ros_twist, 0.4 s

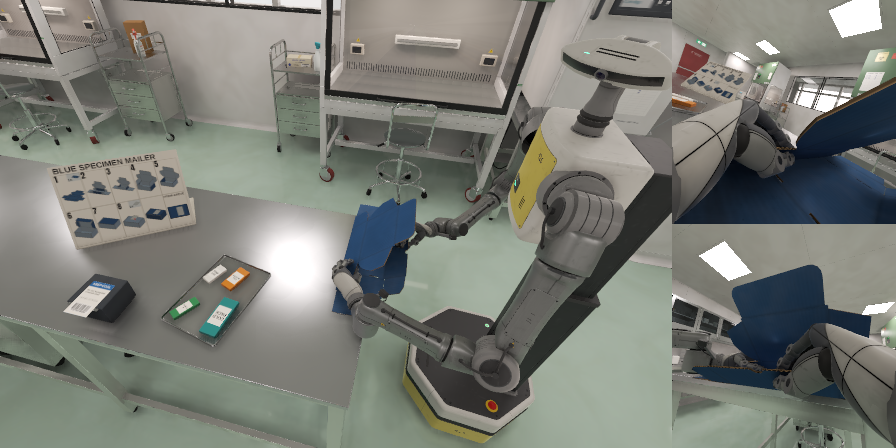R 415 -25 31, 45 81 -38, 62 3 79, 0, tips 17 42 134, 24 55 134, 6 57 135, -11 59 131. L 570 132 41, 5 -94 -35, -89 12 -44, 0, tips 17 -42 133, 24 -55 134, 9 -59 136, -11 -65 130. Base. Camera 427 873 894, 20 -72 -66, -96 -29 3

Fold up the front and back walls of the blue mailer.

right_twist: {linear: {x: 0.025, y: 0.005, z: 0.022}, angular: {x: -0.02, y: 0.50, z: 0.02}}
right_gripper: {position: 0.000}
right_thumb: {thumb_x: 0.000, thumb_y: 0.001, thumb_z: -0.002}
right_index: {index_x: 0.001, index_y: 0.002, index_z: 0.000}
right_middle: {middle_x: 0.000, middle_y: 0.000, middle_z: 0.000}
right_ring: {ring_x: 0.000, ring_y: -0.001, ring_z: -0.002}
left_twist: {linear: {x: 0.051, y: 0.003, z: 0.033}, angular: {x: -0.03, y: 0.53, z: 0.20}}
left_gripper: {position: 0.000}
left_thumb: {thumb_x: 0.002, thumb_y: 0.000, thumb_z: -0.001}
left_index: {index_x: 0.002, index_y: -0.002, index_z: 0.000}
left_middle: {middle_x: 0.000, middle_y: 0.000, middle_z: 0.000}
left_ring: {ring_x: 0.000, ring_y: 0.000, ring_z: 0.000}
cmd_vel: {linear: {x: 0.000, y: 0.000}, angular: {z: 0.000}}
